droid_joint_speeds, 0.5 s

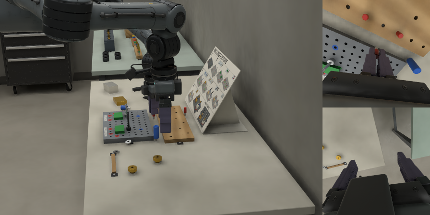R joints 75 67 -86 114 -84 -9 136, 401 -355 307, 0 0 -100, 0 -100 0, 94. L joints 44 51 -82 91 -60 -27 -40, 385 306 82, 0 0 -100, 34 -94 0, 10. Torso joints 674. Base. Camera 349 -1533 793, 3 93 -35, 100 -4 -2

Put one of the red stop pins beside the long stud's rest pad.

[0.00, 0.00, 0.00, 0.00, 0.00, 0.00, 0.00, 0.00, -0.29, 0.30, -0.08, 0.73, 0.13, -0.38, 0.29, 1.00, 0.000, 0.000, 0.000, 0.000]
